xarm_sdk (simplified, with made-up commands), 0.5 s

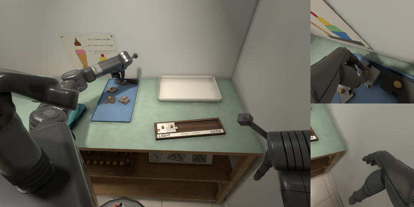R 544 -232 236, 0 0 -100, 100 0 0, 96, tips 15 -12 123, 21 106 124, 4 106 125, -13 107 122, -28 104 102. L 446 688 36, 0 0 -100, 32 -95 0, 2, tips 15 -35 124, 16 -59 125, 6 -44 73, -10 -40 65, -21 -39 59. Base. Camera 165 -251 693, 37 63 -69, 85 -53 -3
right.set_servo_cartesian([543.9, -232.0, 236.2, -179.8, 0.1, 90.0])
right.set_gripper_position(850)
right.move_thumb(14.9, -12.0, 123.1)
right.move_index(21.1, 105.6, 124.2)
right.move_middle(3.9, 106.3, 125.3)
right.move_ring(-12.5, 106.7, 121.6)
right.move_little(-28.2, 104.3, 102.2)
left.set_servo_cartesian([445.9, 687.8, 36.2, 179.8, -0.1, 18.5])
left.set_gripper_position(15)
left.move_thumb(15.1, -34.6, 124.3)
left.move_index(15.8, -58.7, 125.5)
left.move_middle(6.2, -43.9, 73.2)
left.move_ring(-9.6, -40.3, 65.0)
left.move_little(-21.2, -38.9, 58.7)
base.move(0.0, 0.0, 0.0)

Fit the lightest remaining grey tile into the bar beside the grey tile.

right.set_servo_cartesian([543.9, -231.9, 236.2, -179.9, 0.0, 90.0])
left.set_servo_cartesian([445.3, 687.7, 50.2, 179.8, -0.1, 18.5])
left.set_gripper_position(0)
left.move_thumb(16.1, -42.4, 122.6)
left.move_index(16.9, -51.1, 123.7)
left.move_middle(6.2, -44.1, 67.3)
left.move_ring(-9.5, -40.2, 59.1)
left.move_little(-20.8, -39.3, 54.0)
base.move(0.0, 0.1, 0.0)
